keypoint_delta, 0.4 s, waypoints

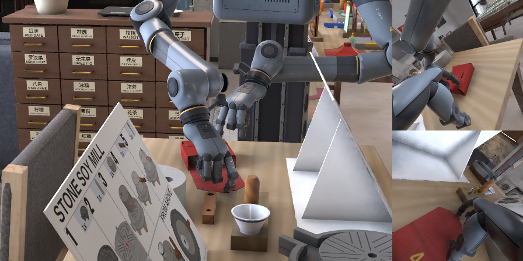R 44 546 1304, -2 100 3, 48 4 -88, 37, tips 17 10 114, 27 84 115, 6 44 75, -13 40 67. L 98 513 1546, -9 99 -11, 57 15 81, 50, tips 17 -1 123, 28 -92 125, 6 -44 75, -13 -40 67. Base. Camera 555, 0 31 95, 100 -1 0

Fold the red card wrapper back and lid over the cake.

R504498494481499484490500500t500500500i500497501m500500500r500500500 L499504499501499498506503505t500500500i499503500m500500500r500500500 B500500500
